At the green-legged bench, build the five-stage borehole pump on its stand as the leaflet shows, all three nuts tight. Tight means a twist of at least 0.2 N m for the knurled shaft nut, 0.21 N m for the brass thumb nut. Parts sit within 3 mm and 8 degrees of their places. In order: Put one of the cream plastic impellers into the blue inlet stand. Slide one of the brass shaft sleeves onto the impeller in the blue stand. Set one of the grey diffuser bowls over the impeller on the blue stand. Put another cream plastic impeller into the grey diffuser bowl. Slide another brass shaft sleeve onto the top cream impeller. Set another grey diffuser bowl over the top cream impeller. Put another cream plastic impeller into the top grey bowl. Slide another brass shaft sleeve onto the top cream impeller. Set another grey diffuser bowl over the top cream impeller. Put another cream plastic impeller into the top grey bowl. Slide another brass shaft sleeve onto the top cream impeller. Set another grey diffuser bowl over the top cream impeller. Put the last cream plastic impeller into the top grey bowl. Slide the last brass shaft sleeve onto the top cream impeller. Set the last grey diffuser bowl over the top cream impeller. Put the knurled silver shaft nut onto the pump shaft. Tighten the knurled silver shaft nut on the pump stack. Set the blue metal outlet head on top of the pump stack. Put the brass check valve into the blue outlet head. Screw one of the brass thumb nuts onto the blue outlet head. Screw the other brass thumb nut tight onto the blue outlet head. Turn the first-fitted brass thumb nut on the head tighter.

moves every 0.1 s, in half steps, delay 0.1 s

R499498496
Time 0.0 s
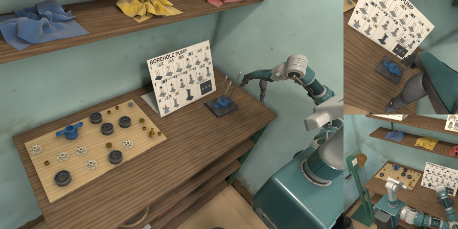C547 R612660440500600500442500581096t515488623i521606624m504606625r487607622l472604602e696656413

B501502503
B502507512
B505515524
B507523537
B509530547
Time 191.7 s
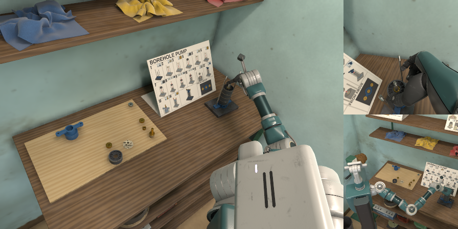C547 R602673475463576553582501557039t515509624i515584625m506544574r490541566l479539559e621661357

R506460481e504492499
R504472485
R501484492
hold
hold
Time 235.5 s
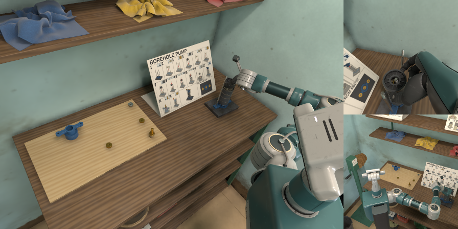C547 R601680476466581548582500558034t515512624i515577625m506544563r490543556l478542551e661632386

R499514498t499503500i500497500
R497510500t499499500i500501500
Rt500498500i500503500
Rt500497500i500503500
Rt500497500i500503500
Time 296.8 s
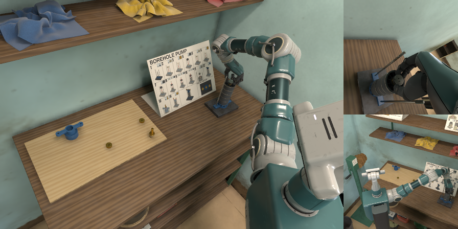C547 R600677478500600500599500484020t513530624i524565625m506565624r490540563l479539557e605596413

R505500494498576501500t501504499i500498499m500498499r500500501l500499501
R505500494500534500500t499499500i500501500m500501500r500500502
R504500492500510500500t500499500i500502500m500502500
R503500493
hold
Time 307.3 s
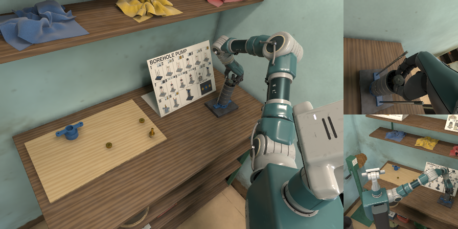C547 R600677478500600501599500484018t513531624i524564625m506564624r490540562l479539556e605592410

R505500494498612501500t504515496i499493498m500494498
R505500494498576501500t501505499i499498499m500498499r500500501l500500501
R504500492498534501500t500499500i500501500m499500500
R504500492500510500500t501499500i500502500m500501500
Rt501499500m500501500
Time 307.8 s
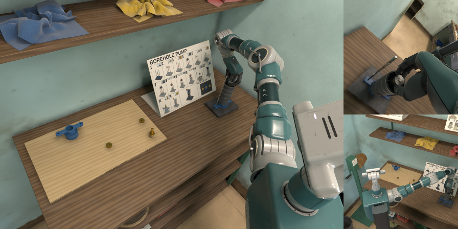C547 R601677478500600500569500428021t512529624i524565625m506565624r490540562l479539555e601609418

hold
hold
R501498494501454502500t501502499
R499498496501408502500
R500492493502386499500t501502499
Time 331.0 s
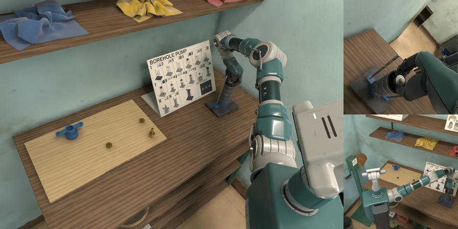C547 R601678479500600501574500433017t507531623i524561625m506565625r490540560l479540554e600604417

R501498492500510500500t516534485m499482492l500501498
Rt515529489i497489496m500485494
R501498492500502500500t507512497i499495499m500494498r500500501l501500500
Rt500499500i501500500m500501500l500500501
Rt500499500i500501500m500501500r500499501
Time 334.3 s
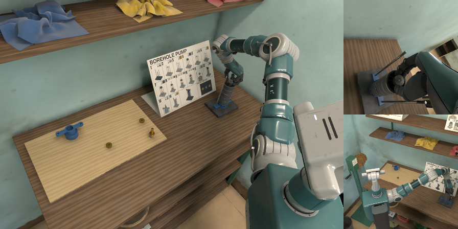C547 R601678478500600501596500473018t509530623i524562625m507565625r491540561l479540555e603596413

R504500492500572500500t513533485i497484494m499483492r500501497l500501498
R503500493500532500500t514533486i497485494l500501498
R501498492501508502500t517532486i497487495
R501498492501504502500t514524491i497491496m500487494
Rt505509498i499497499m500496498
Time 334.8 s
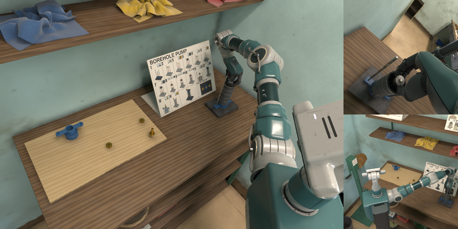C547 R601678479500600500569500428015t505532623i525560624m506564625r491541557l479541552e600608418

Rt500499500i499500500m500501500r500500501l500500501
Rt500499500i500501500m500501500
Rt501498500i500502500m500502500
Rt501498500i500502500m500503500
Rt501497500i500503500m500503500
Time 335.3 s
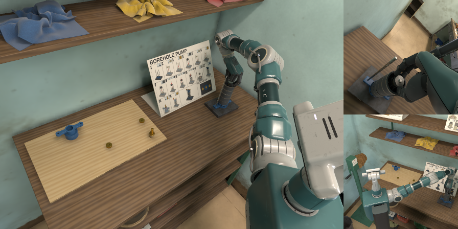C547 R601678478500600500568500427020t504529623i525562625m506565625r491541558l478541553e600608418

Ri500503500m500501500
Rt501498500r500500501l500499501
Rt505499501i499502500r500499503
Rt507499501i499502500r500498503l500500503
Rm500501500r500500502
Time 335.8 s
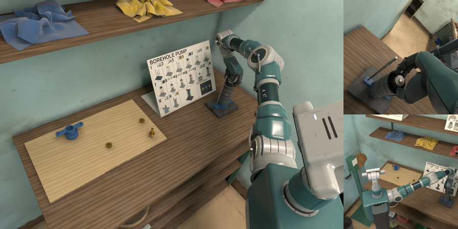C547 R601678478500600500568500427026t506526623i525566625m506568625r491540559l478540554e600608418

Rr500500502l500500502
R501500494500492500500l500500501
R499498496500452500500t504500501i499502501r499500505l501498504
R499498496500410500500t504504500i499500501m500498500r499501503l501499502
R499496496502388499500t503506499i499499500m500497499r499501499l501500499
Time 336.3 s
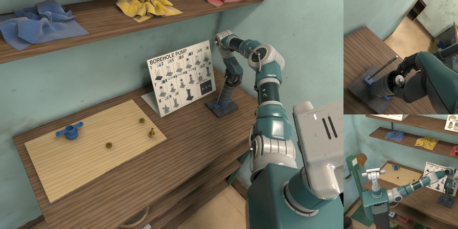C547 R601678478500600500577500436026t513526624i524567625m506568625r491539563l478540557e600605417

R499496496502390499500i500497499r500500497
R502496496500428500500t500497501i500501500m501502501r500500502l500500501
R502498496t499495501r500500502l500500502
R502500499500496500500i500502501r500500502
Rt499502500i500498500m500498500r500500501l500499501
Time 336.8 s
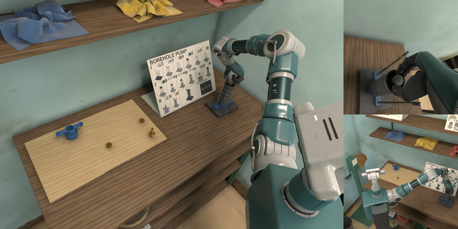C547 R601678478500600500600500502026t516526624i523567625m506568625r490540565l479540558e605589409

Rt500505500i500495500m500495500
Ri500494500m500495500
Rt500505500i500495500m500495500
Rt500507498i500497499m500497498
Rt502521493i499491497m499491496r500501498l501501498
R500500497t504533486i498485494m499485493r500500497
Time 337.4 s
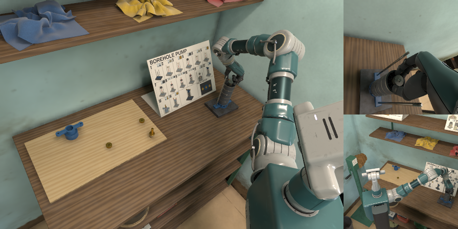C547 R601678478500600500600500502021t515528625i524564626m507564625r490540566l478539559e605589409

Rt504535484i497483493m499484492l501501497
R503498498500508500500t505535484i497482493m499482492r500500497
R503498498500546500500t505534485r500500497l500500498
R503498498500586500500r500500497l500500498
R504500495500610500500i496484494r500500497l500500498
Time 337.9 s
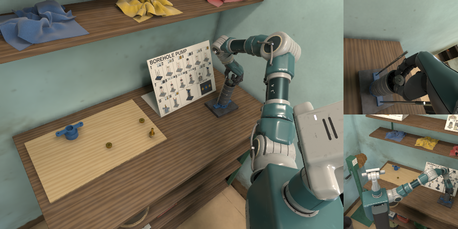C547 R601678478500600500598500482017t511530624i525562625m506564625r490540561l479540556e604592411

R504500492501608502500t511533486i496486495m499482492l500501498
R504500492501572502500t513531487m499483492r500501497l500501498
R501500492498532501500t515529488i497487495m499484493l500501498
Rt518528489i498489496m500484493l500501498
R501498492501504502500t514522493i498492497m500488495
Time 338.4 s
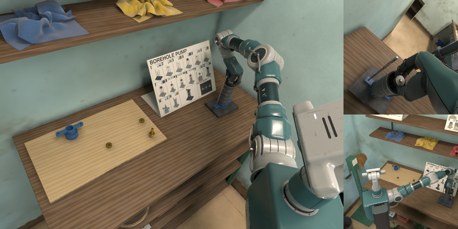C547 R601678479500600500569500428016t506531623i524561625m505564625r490541558l478541552e600608418

R501498492501502502500t505507499i499497499m500496499l500500501
Rt499500500i499500500m499501500r500500501
Rt499499500i499501500m500502500
Rt500499500i499501500m500503500
Rt500498499i500502499m500503500
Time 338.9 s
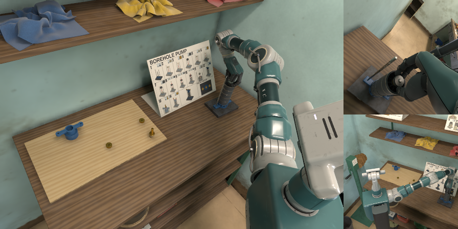C547 R601678478500600500568500427020t505529623i524563625m505565625r490541558l478541553e600608418

Rt502495500i500504500m500504500r500500501l500499501
Rt506496500i500505500m501502500r500500503
Rt508498501m501501500r500500504l501498503
Rt508499501l501498503
Rt507500501l501499503
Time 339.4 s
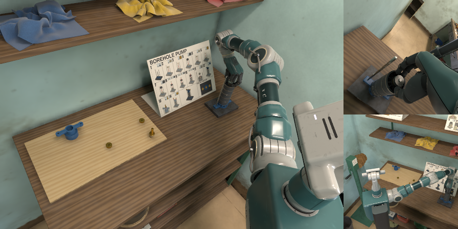C547 R601678478500600500568500427028t511525624i524568625m506568625r490541561l478539555e600608418

Rt503500501r500500502l501499502
Rt502500501i500500501l500500502
R502500496500492500500r500500502
R500500497502454499500t500499500i500501501r500500502l500500501
R499498496502410499500l500500501
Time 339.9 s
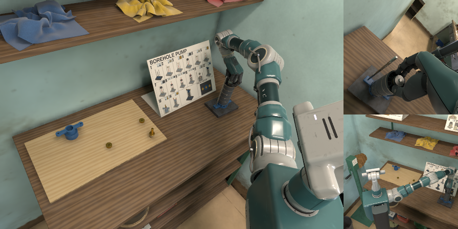C547 R601678478500600500570500428026t516526625i524567625m506568625r490541564l479539558e600608418

R499496496502386499500t500497500
R501496494500390500500r500500501
R499498496500430500500t499497500
R500500497500472500500t499499500
Rt499500500
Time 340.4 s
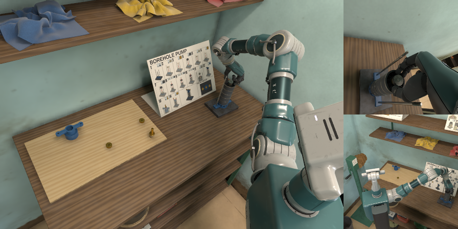C547 R601678478500600500600500502029t516524624i524569626m506568625r490540566l478539559e604590409

Rt500503500i500495499m500498500
Rt500508500i500493499m500495500
Rt501505500i500494500
Rt500505500i500501500m500495500
Rt501506498i499497499m500497499
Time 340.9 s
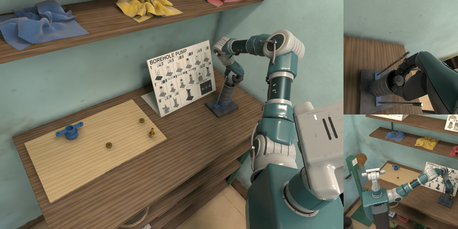C547 R601678478500600500600500502021t515528625i524565626m506564626r490540566l479539559e605589409

Rt502520493i498491496m500492496r500500498l500501498
Rt504531487i498484494m499486493r500500497l501501497
Rt503525491i498488496m499489495
R502498496500508500500t503525491i498488496m500489495r500500497l501501498
R502498496500546500500t503526490i498487496m500488495r500500497l500500498
R504498495500586500500t504530488i498485495m500486494l500500498
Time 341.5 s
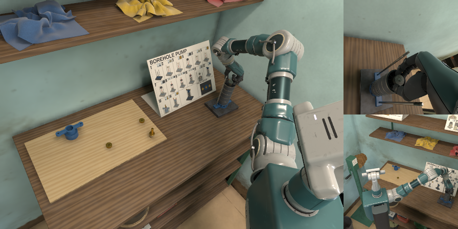C547 R601678478500600500600500497018t514530624i524563625m506564625r491541562l479540556e604590409

R504500495500610500500t506533486i497484495m499484493r499500497l500500498
R504500492498608501500t510534485m499482492l500501498
R503500490498572501500t512534485r500501497l500501498
R503500490500532503500t514532486i497485494l500501498
R501498492501508502500t517532486i497487494r500501498
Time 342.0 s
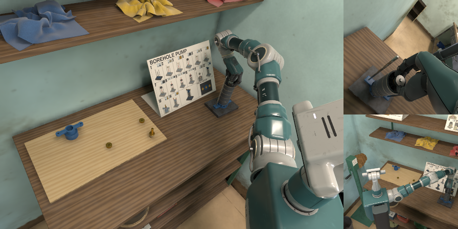C547 R601678479500600500570500429016t506532623i524560625m507565625r490541558l478541553e600607418

R501498492500504500500t514524492i498491497m498487495
R501498492500502500500t505509498i499497499m499496498r499500500
Rt499500500i500501500m500501500r500500501l500500501
Rt500499500i499502500m501502500
Rt501499500i499502500m501502500
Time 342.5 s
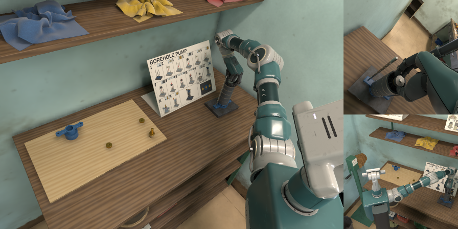C547 R601678478500600500568500427019t504530623i525561625m507565625r490541558l478541552e600608418

Rt501499500i499502500m500503500
Rt501497499i500503500m500503500
Ri500503500m500501500
hold
Rt501499500
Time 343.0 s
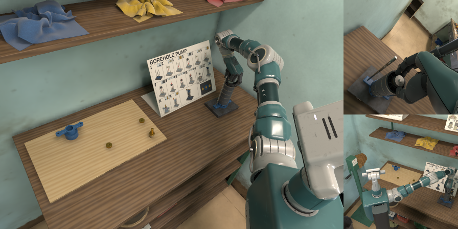C547 R601678478500600500568500427026t505526622i524566625m507568625r490541558l478541552e600608418

Rt504499501i500501500r500499503l500500502
Rt506499501i500501500m499500500r500498503l501498505
Rt507500501i500502500r500499506
Rt506500501r500500506l501499505
Rt504504500i499499500m500498499r500501503l500500502
Rt503508499i499496500m500496499r500501498l500501498
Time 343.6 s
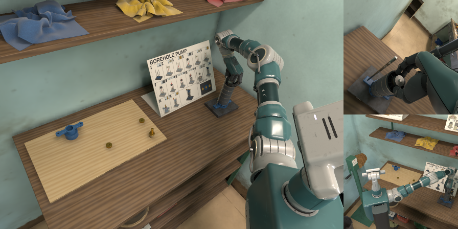C547 R601678478500600500568500427027t513525623i524567625m506568625r490540564l479539558e600608418

R501500494500486500500t501505499i499498500m500497499r500500497
R499498496502444499500t500498501i500502501m500502501r500500502l500500501
R499496496502404499500r500500502l500499503
R501494494500384500500t500496501m500503501
R501496494500396500500r500500501
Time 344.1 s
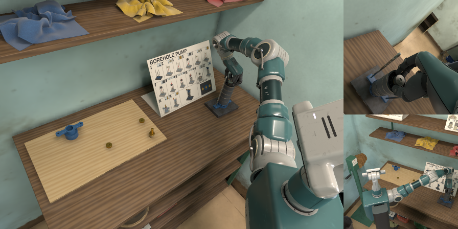C547 R601678478500600500589500455025t515527624i523567625m506568625r490540565l479539558e601599415

R500498497500438500500m500501500
Rt500501500m500499500
Rt500501500m500499500
hold
hold
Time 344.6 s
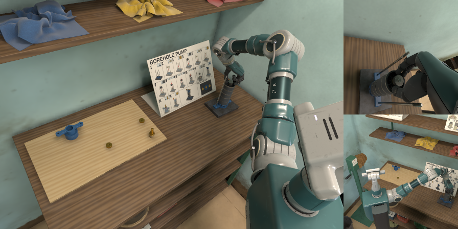C547 R601678478500600500600500502028t514525624i523568626m506568625r490540566l478539559e604589409

R502498496500500500500
hold
R500498497
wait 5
R502498499
hold
R502500499
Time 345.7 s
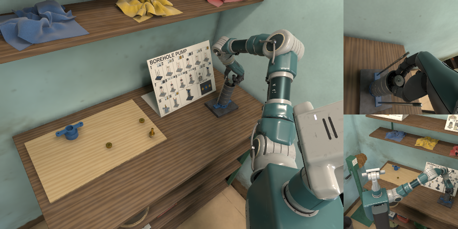C547 R601677478500600500600500502028t515525624i523568626m506568625r490540566l478539559e604589409

R500500497
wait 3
R500500497t500503500i500496500m500497500
Rt500505500i500494500m500495500
Rt500505500i500494500m500495500
Rt500501500i500494500m500498500
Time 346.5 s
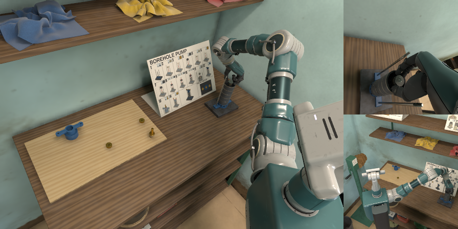C547 R601678478500600500600500502023t515527625i523565626m506566625r490540566l478539559e604589409

Rt501513496i499494497m500494497r500500499l501500499
Rt503527490i498488495m499488494r500500497l501500497
R500500497500508500500t504532487i498486494m499486493
R500498497500546500500t504530488m499487494r500500497
R503498498500586500500t505532487i498485495m500485494r500500497l501500498
R503500498500610500500t506534485i497483494m500483493l501501498
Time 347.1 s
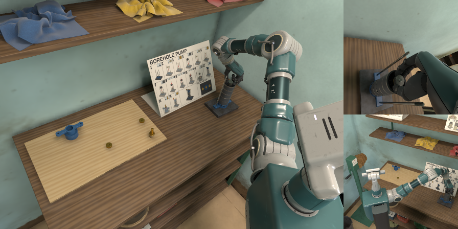C547 R601678478500600500600500490018t514530624i524562625m506564625r490540563l479539557e603592411

R503500490500608500500i497486494m499481491r500500497l500500498
R502500489498572501500i497488495r500500497l500500498
R501500487500532503500t510531487i497490496l500500498
hold
R497500490500504500500t507524491i498493497m500486494r500501499
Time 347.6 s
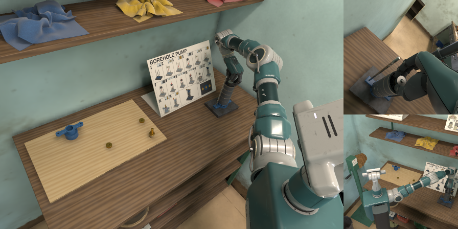C547 R601678479500600500570500428016t511531624i524558624m505566625r491540559l479539553e599609418

Rt502509498i499497499m501495499r500501500
Rt499500500i500500499m501501500r500500501l500500501
Rt500499500i500501500m500501500
Rt500499500i500501500m499502500
R499500491t500498500i500502500m499502500
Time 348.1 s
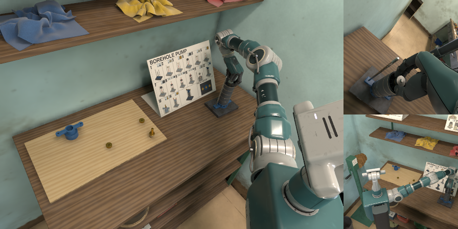C547 R601678479500600500568499427020t511529624i524560624m505567625r491540559l479540554e599610419

Rt500497500i499502500m500503500
Rt500497499i499502499m500501500
hold
Rm500499500
Ri500499500
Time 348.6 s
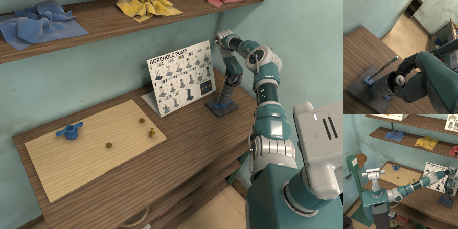C547 R601678479500600499568499427026t511526623i524564624m505569625r491540559l479540554e599610419

Rt504500501i500503501m502500500r499500507l500499506
Rt505504500i500501500m501498499r499500505l500500504
Rt504505500r499501501l500501501
Rt501498501i500502501m500500501r500500502l500500502
Ri500503501m500501501r500500502l500500502
Rt500496501r500500502
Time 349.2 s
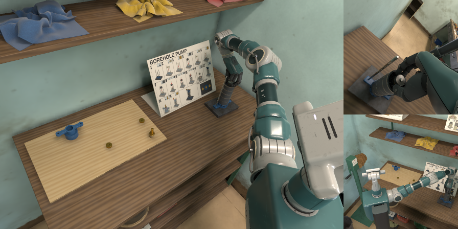C547 R601678479500600499568499427024t515528624i524567625m506568625r490540564l478539558e599610419

R503498490r500500501
hold
Rt500497501i500502501
Ri500503501
hold
Ri501504501
R501498494501474502500t500497500
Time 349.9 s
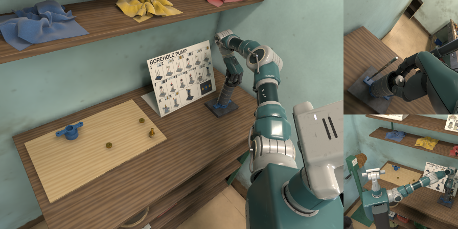C547 R601678478500600499568499427026t515526625i523566625m506568625r490540566l478539560e599609418

R499498496501430502500
R499498496502396499500i501504500
R500498497502384499500i501504500
R500498497500406500500t499496501
R500498497500452500500i500503501
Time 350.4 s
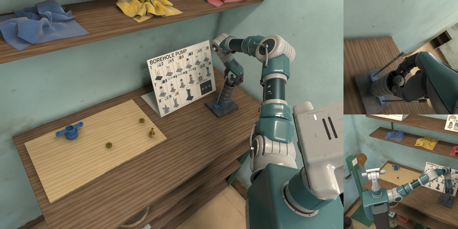C547 R601678478500600500598500480027t516526624i524568625m506568625r490540566l478539560e602594412

R500500497t500499500i500499500
R500500497500500500500t500502500i499498500
Rt500508500i499493500m500495500
Rt500507500
Rt500508500i500494500m500495500
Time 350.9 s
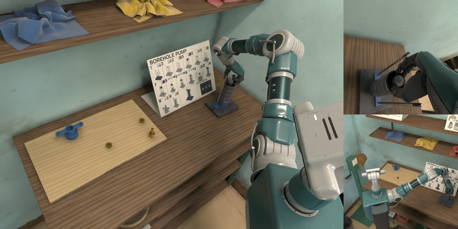C547 R601678478500600500600500502029t515524625i524568626m506568626r490540566l478539560e604589409

Rt500503499i500495499m500499499
Rt501516495i499493498m500493497r500500499l501500499
Rt503529489i498487495m500487494r500500497l501500497
Rt504533487i498486495m500486494
Rt502527490i498488496m499488495r500500497
R502498496500524500500r500500497l501500498
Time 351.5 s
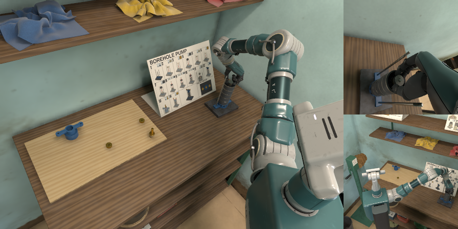C547 R601678478500600500600500502018t515530624i524563625m507564625r490540563l479539557e604589409

R503498498500568500500l501500498
R505500496500600500500t503529488i498487495m500486494r500500497l500500498
R504500495500612500500t506532487i498485495m500485494r500500497l500500498
R504500492500592500500t511534485i498486494m500483492l500500498
R503500490498552501500t515532486i497487495r500501498l500501498
